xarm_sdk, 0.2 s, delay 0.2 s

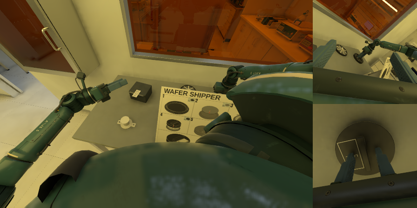R 261 -640 884, 1 0 -100, -72 -69 -1, 41. L 490 -126 1105, -3 -100 9, -84 8 54, 110. Base. Head -34 51. Camera 93 -42 1407, 53 -35 -77, -56 -83 0
right.set_servo_cartesian([261.4, -639.9, 884.3, -179.5, -0.4, -46.2])
right.set_gripper_position(317)
left.set_servo_cartesian([490.2, -126.4, 1105.1, 80.6, -56.9, 6.1])
left.set_gripper_position(850)
base.move(0.0, 0.0, 0.0)
head.move(-33.8, 50.5)

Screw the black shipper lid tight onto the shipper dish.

right.set_servo_cartesian([261.6, -639.7, 883.6, -179.6, -0.5, -46.1])
right.set_gripper_position(0)
left.set_servo_cartesian([490.1, -126.5, 1105.1, 80.7, -56.9, 5.9])
base.move(-0.2, -0.1, 0.0)
